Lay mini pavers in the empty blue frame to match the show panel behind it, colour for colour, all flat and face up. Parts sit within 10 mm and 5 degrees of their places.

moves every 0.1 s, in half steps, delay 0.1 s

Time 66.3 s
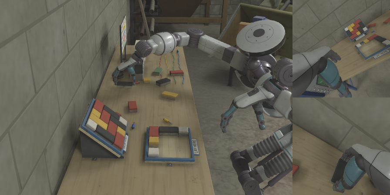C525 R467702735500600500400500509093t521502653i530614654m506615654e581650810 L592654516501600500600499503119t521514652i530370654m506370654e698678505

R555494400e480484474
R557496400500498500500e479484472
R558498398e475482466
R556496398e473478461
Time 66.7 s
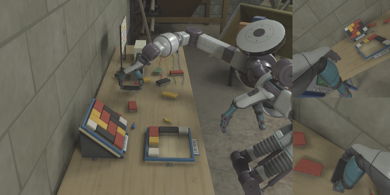C525 R480701712499600500400499508093t521502653i530614654m506615654e577646803 L592654516501600500600499503119t521514652i530370654m506370654e698677505

R556496398499498497500e470482457
R557498400e469486455
R555496400e469482450
R557498400500498500500e468480443
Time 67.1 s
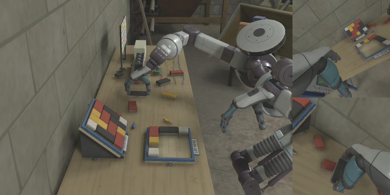C525 R490701694500600500400500507093t521502653i530614654m506615654e572643796 L592654516501600500600499503119t521514652i530370654m506370654e699677505

R555496400e465484438
R557494400500498500500e467480434
R557498400e467482430
R556496398500498500500e468480426
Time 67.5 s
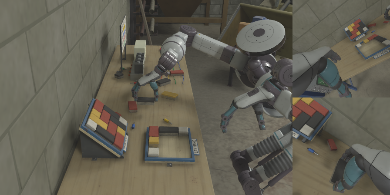C525 R502701673499600500400499506093t521502653i530614654m506615654e565640784 L592654516501600500600499503119t521514652i530370654m506370654e698677505

R555498400e468484417
R557496400501498498500e471484419
R557496400499498497500e474486417
R557496400e477484410
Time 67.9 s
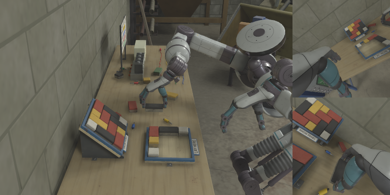C525 R513702653500600500400500505093t521502653i530614654m506615654e558636767 L592654516501600500600499503119t521514652i530370654m506370654e698677505

R555496400500498500500e479484405
R557498400e482488403
R557498400500498500500e485492401
R557498400e490492400
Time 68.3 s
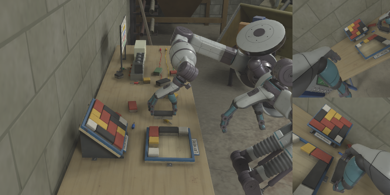C525 R525701632500600500400500504092t521502653i530614654m506615654e554633748 L592654516501600500600499503119t521514652i530370654m506370654e698677505

R556500402e494492400
R553500405499498502500e497496403
R547504418e501498416
R539506432498498499500e503500432
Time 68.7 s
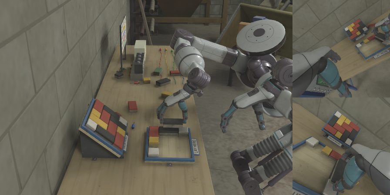C525 R536702612500600500400500503092t521502653i530614654m506615654e552632727 L592654516501600500600499503119t521514652i530370654m506370654e698677505

R527508451e504502445
R518508467
R511504483
hold
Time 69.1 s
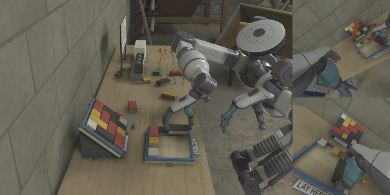C525 R541704602500600500400500503092t521502653i530614654m506615654e553633715 L592654516501600500600499503119t521514652i530370654m506370654e698677505

hold
R499496502
hold
hold
R500504500
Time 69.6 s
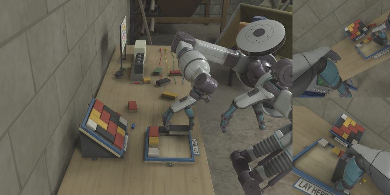C525 R542704602500600500400500503092t521502653i530614654m506615654e553633714 L592654516501600500600499503119t521514652i530370654m506370654e698677505

R501510498
R501514498
R500514500
R500522500
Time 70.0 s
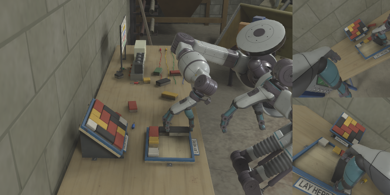C525 R542707602500600500400500503092t521502653i530614654m506615654e552635714 L592654516501600500600499503119t521514652i530370654m506370654e698677505

R500526500
R500528500e499508493
R502524501
R502514501
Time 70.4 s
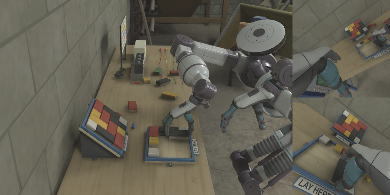C525 R541712602500600500400500503092t521502653i530614654m506615654e552637713 L592654516501600500600499503119t521514652i530370654m506370654e698677505

hold
hold
Rt500512501i500493501m500496500
Rt501500500i500499500m500499500
Rt500499500i500501500m500501500
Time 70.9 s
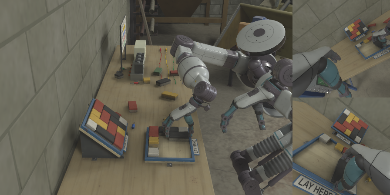C525 R542714602500600500400500503093t521502653i530615654m506615654e551638713 L592654516501600500600499503119t521514652i530370654m506370654e698677505

R500494500
R500486500t499500500i500501500m500501500
R500476500i500501500m500502500
R500466500502500501500t500496500i500505500m500505500
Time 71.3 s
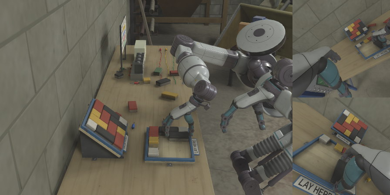C525 R542712602500600500400500503096t521500653i530616654m506616654e552637713 L592654516501600500600499503119t521514652i530370654m506370654e698677505

R500460500t501494500i500506500m500506500
R500470500500500500500m500504500
hold
hold
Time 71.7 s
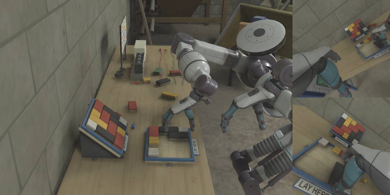C525 R542706602500600500400500503108t521494653i530622654m506622654e552634714 L592654516501600500600499503119t521514652i530370654m506370654e698677505

hold
R499500513500502500500t500503500i500497500m500498500
R499498528500504500500t500506500i500494500m500494500e501490524
R497498549500506500500t500509500i500491500m500491500
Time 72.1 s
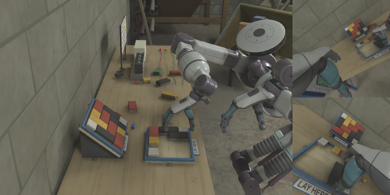C525 R541706603500600500400500504105t521495653i530620654m506621654e552634714 L592654516501600500600499503119t521514652i530370654m506370654e698677505

R495498563500508500500t500510500i500490500m500490500
R493500584500512500500t500511500i500490500m500490500e499496569
R492500596500514500500t500511500i500489500m500489500e503492581
R492498607501514498500t500505500i500494500m500495500e506492594
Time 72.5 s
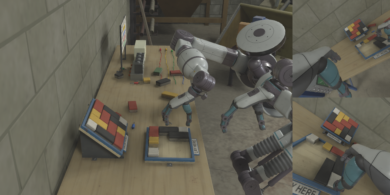C525 R540706618499600500401499510080t522508653i530608654m506609654e552633725 L592654516501600500600499503119t521514652i530370654m506370654e699677505

R494496612501514498500t500504500i500495500m500495500e510496595
R493496614503516499500t500501500i500499500m500499500e513496599
R492498612503516499500t500508500i500494500m500497500e516500596
R490498611503516499500t500502500i500499500e522498598
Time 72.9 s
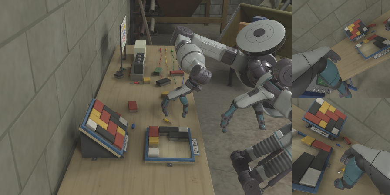C525 R539705641500600500402500521070t522513653i530602654m506603654e554632745 L592654516501600500600499503119t521514652i530370654m506370654e698678505

R491500614500516500500t500505500i500496500m500497500e527502600
R491498614500516500500t500498500i500502500m500499500e532500598
R491498614503514499500e536502600
R492498612503514499500e540508597
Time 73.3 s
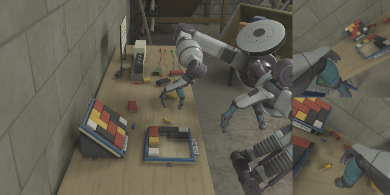C525 R537705667500600499405500533065t522516653i530600654m506601654e561632772 L592654516501600500600499503119t521514652i530370654m506370654e699677505

R492498612503516499500e543512598
R491498614500516500500e551512595
R491496614500516500500e556510593
R492496612502516501500e558512589
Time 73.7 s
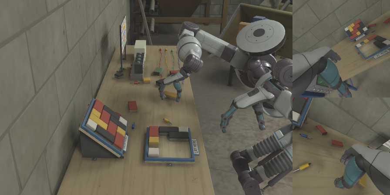C525 R536705687500600499409500542066t521515653i530601654m506601654e569635787 L592654516501600500600499503119t521514652i530370654m506370654e698678505

R492498612503516499500e561514586
R492500612503514499500e566520586
R491498614500514500500e572524582
R491498614500516500500e573526579
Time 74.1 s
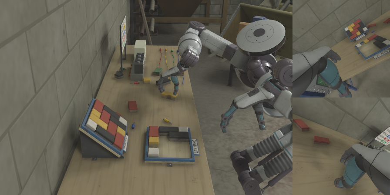C525 R534704711500600500414500551066t521515653i530601654m506601654e582638806 L592654516501600500600499503119t521514652i530370654m506370654e699677505

R491498614502516501500e574526572
R492498612503516499500e571526563
R492498612503516499500e574528561
R490498611500516500500e574530555
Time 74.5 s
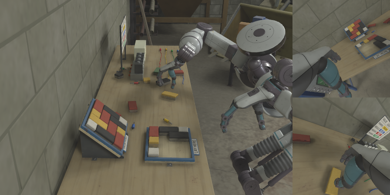C525 R532704734500600500420500561066t521515653i530601654m506601654e598644822 L592654516501600500600499503119t521514652i530370654m506370654e698678505

R491498614502516501500e574530551
R491500614502514501500e576530547
R492500612502514501500
R491502609500516500500
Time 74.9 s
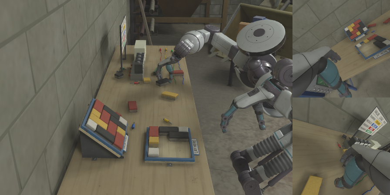C525 R531704757500600500427500568066t521515653i530601654m506601654e613650833 L592654516501600500600499503119t521514652i530370654m506370654e698678505

R493506604500514500500
R494514591502512501500
R495518574502510501500
R495516554502508501500
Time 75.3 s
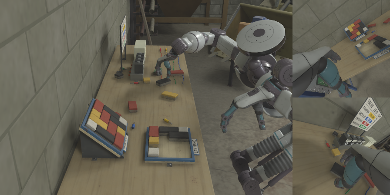C525 R529705778500600500434501575066t521515653i530601654m506601654e626657839 L592654516501600500600499503119t521514652i530370654m506370654e698678505

R497514538502506501500
R499510519
hold
hold
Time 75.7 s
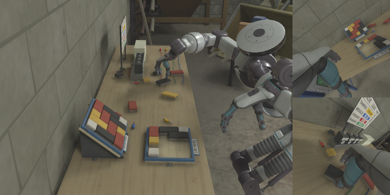C525 R529708785500600500437500578066t521515653i530601654m506601654e631661841 L592654516501600500600499503119t521514652i530370654m506370654e698678505

hold
R503518499t500502500i500498500m500498500
R503536497t500505500i500495500m500495500
R503546497t500505500
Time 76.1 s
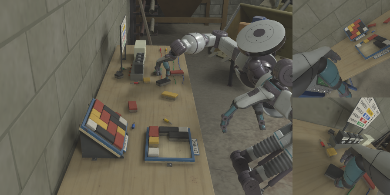C525 R529710784500600500437500578064t521516653i530600654m506600654e631661841 L592654516501600500600499503119t521514652i530370654m506370654e698678505

R503540499t500505500i500495500m500495500
R502528501t500504500i500495500m500495500
R500514500t500504500i500495500m500495500
R500504500t500504500i500495500m500495500
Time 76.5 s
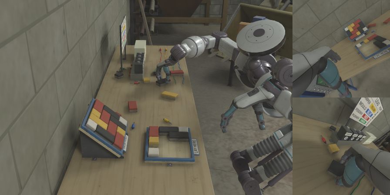C525 R529717784500600500437500578052t522521653i529594654m506593654e631663842 L592654516501600500600499503119t521514652i530370654m506370654e698678505

Rt500504500i500495500m500495500
Rt500504500i500495500m500501500
Rt500502500i500499500m500499500
Rt500510498i500494499m500497499
Rt501518496i500489497m500493498
Rt501521496i500487497m500493498
R500488500t502521496i500486497m500492498
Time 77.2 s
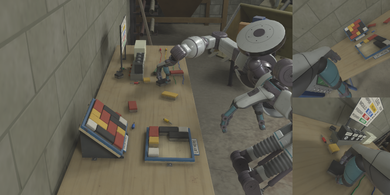C525 R529718784500600500437500578043t522526653i530589654m506589654e631663842 L592654516501600500600499503119t521514652i530370654m506370654e698678505

R500472500
R499448497
R499432491500496500500
R500426463500488500500
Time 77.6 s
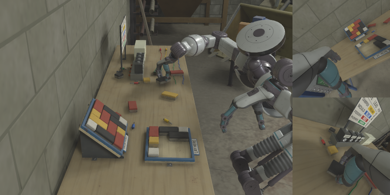C525 R529711784500600500437500577043t522526653i530589654m506589654e631663842 L592654516501600500600499503119t521514652i530370654m506370654e698678505

R500438433500478500500e472470488
R499460404500470500500e459468483
R500480392500466500500e451472477
R501494385500464500500e445478475
